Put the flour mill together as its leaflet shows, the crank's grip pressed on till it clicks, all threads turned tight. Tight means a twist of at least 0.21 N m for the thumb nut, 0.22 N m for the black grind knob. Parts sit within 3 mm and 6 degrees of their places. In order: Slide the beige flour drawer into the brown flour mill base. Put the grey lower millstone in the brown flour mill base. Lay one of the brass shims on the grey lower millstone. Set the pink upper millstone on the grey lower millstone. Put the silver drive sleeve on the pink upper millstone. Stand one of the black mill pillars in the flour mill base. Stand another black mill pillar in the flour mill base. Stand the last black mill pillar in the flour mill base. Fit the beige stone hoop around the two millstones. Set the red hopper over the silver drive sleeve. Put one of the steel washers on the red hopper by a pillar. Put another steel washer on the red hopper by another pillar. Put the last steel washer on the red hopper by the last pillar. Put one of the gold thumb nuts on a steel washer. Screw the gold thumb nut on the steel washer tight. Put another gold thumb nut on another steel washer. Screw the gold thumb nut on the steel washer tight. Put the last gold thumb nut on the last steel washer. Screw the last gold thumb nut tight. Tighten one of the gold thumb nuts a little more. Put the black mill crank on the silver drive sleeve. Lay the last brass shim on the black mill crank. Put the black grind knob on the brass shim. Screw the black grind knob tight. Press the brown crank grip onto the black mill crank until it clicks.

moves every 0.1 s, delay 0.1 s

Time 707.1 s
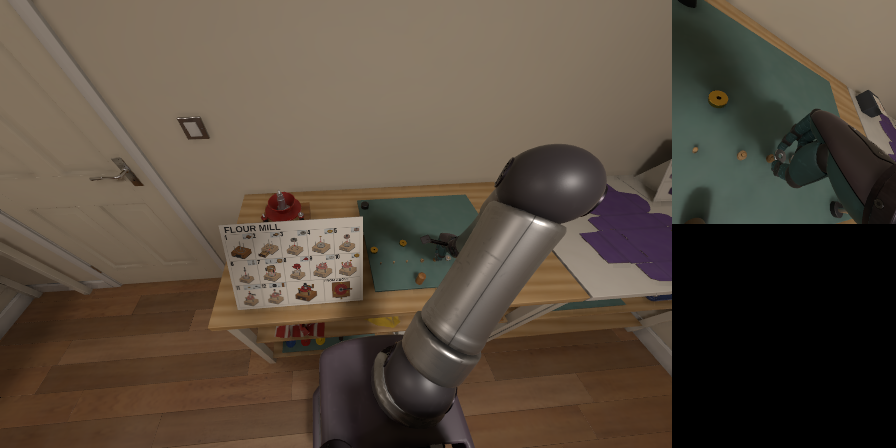C549 R596675363503600500530500595007t515530624i516560626m507545564r490542558l478541552e567546304

R496466500493500480500e432485503
R496467500493500479500
R496467501494500480500
R493460501495499482500
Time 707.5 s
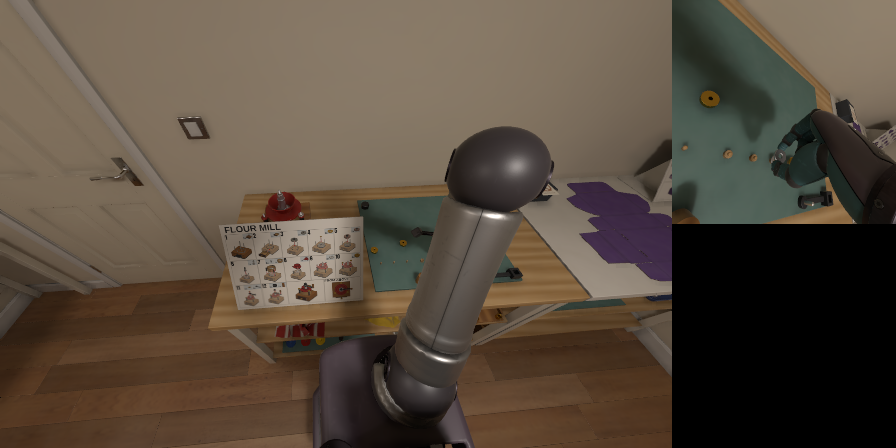C549 R596664363524597492530500595007t515530624i516560626m507545564r490542558l478541552e548540304

R488452503496497484500
R477448508497494489500
R466450512498491494500
R454459517499488498500t502507499i500492498
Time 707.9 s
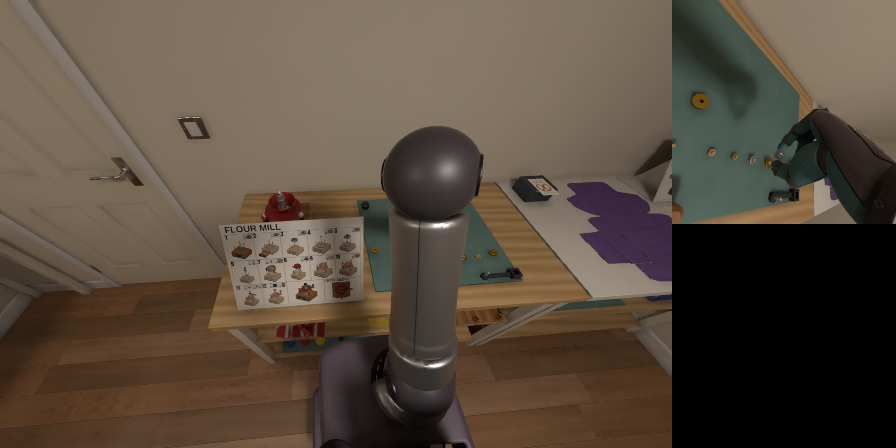C549 R592649364540591490526499596007t515530624i516560626m507545564r490542558l478541552e527538299

R446467520500485499500
R440474522500483500500
R437477523500482500500t501508498
R436478523500482500500
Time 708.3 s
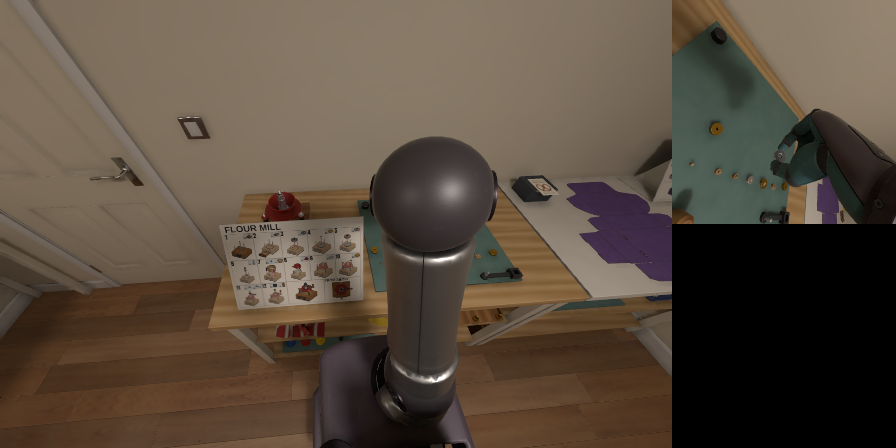C549 R575638372542591496510499599008t516530625i515560626m507545564r490542558l478541552e522534287

R436479523500481500500
R436481523500481500500
R436482523500481500500
R435485523500482500500
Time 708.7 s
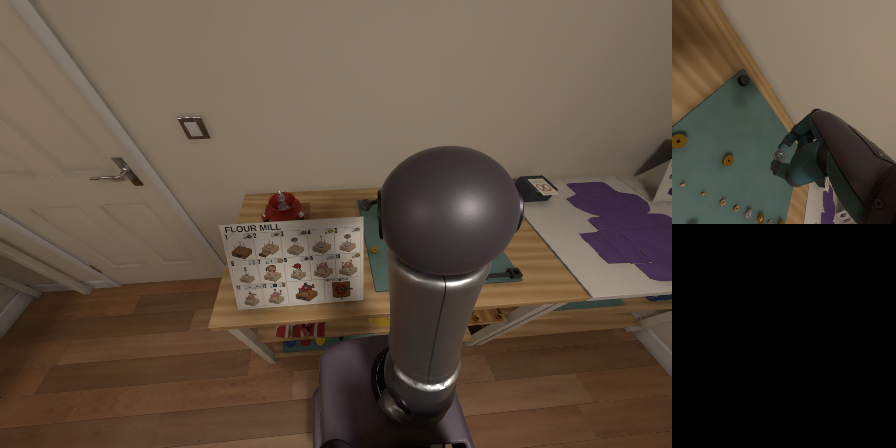C549 R554632380542590505489500599007t516530625i515560626m507545564r490542558l478541552e523532280

R434488524500482501500
R434491524500481501500
R435494524500481501500
R435497524500481501500
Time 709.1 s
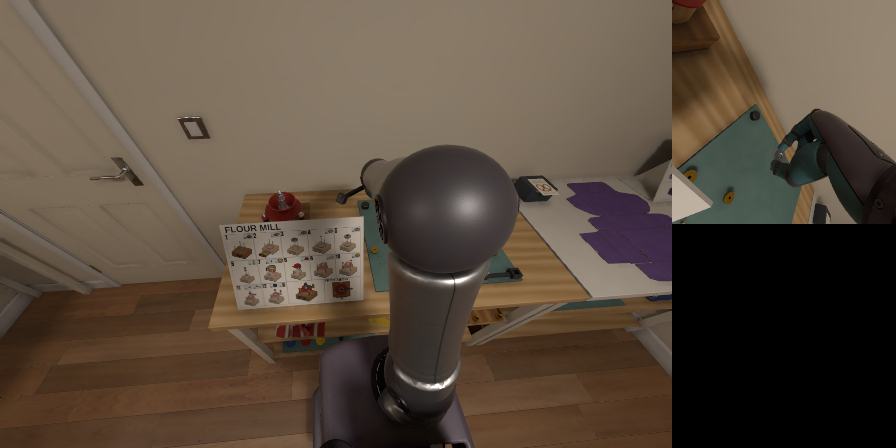C549 R532628388540591513469500595007t516530625i515560626m507545564r490542558l478541552e523533281

R435500524500481501500
R435503524500481502500
R435506525499481504500t499507498
R436508525496481507500
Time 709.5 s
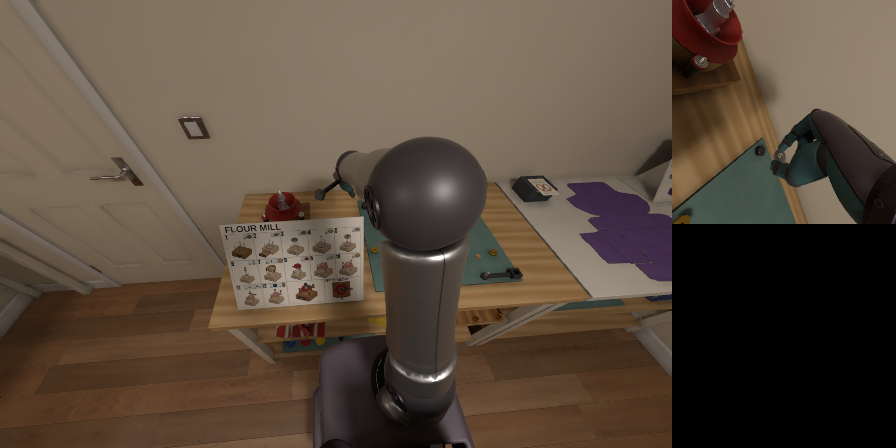C549 R511628397536591521449500586007t516530625i515560626m507545564r490542558l478541552e521534287

R437511525494481510500
R439511526491481512500e514521549
R439512526490482513500e514526553
R439512526488482513500e511533556
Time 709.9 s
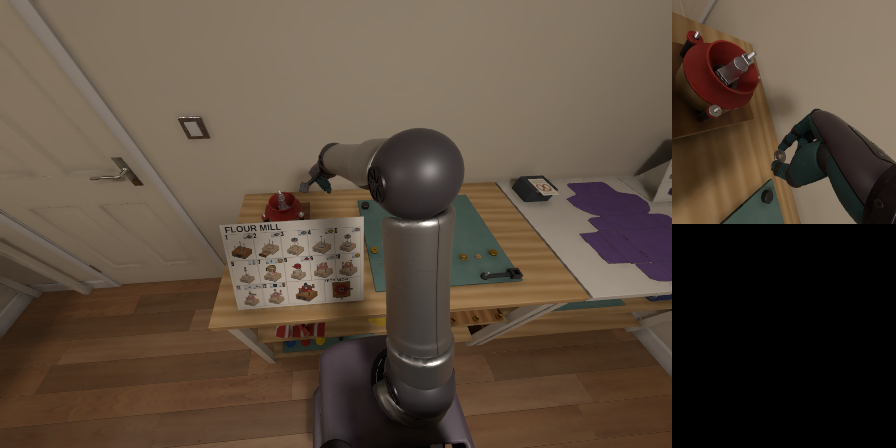C549 R487633406521596519431501572007t515530624i515560626m507545564r490542558l478541552e525541305

R439512526487482513500e507540559
R439512527487482512500
R439513527488482510500
R440515526490482508500
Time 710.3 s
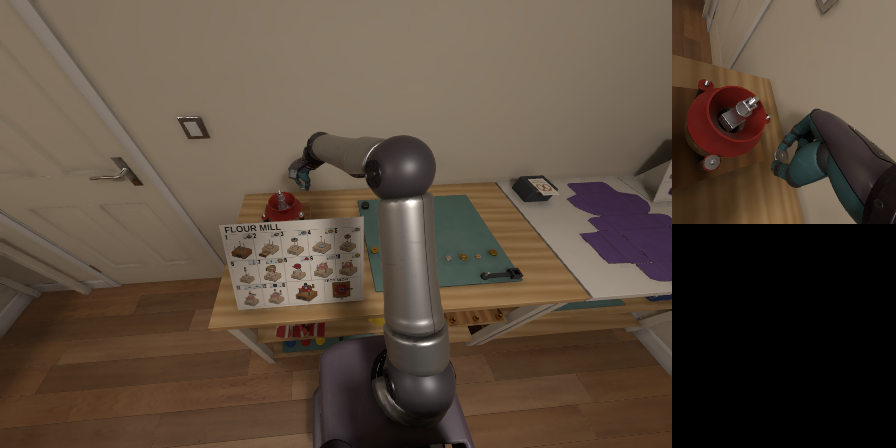C549 R468636413507599509419500559007t515530624i515560626m507545564r490542558l478541552e526551319

R444516523493483506500
R458519517496487504500
R474521510498492502500
R489516504
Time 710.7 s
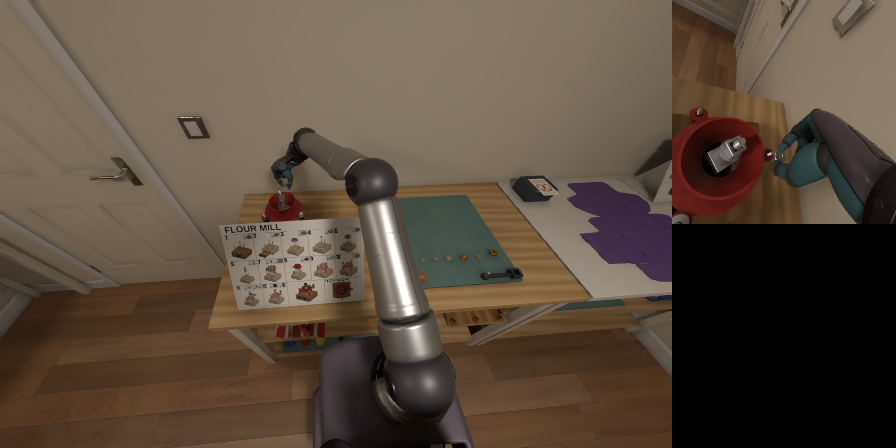C549 R451642420500600501410500543007t515530624i515560626m507545564r490542558l478541552e519570334

R497509501
hold
R501500499
hold
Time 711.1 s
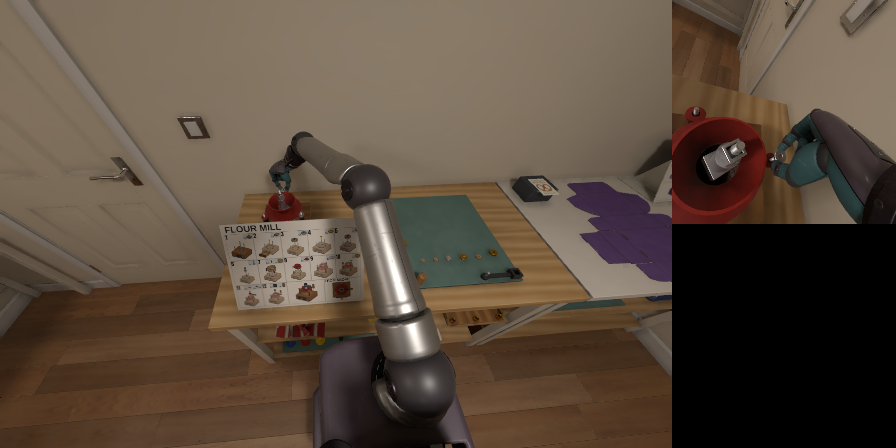C549 R449646421500600501409500542007t515530624i515560626m507545564r490542558l478541552e517575336

hold
hold
hold
R502498498
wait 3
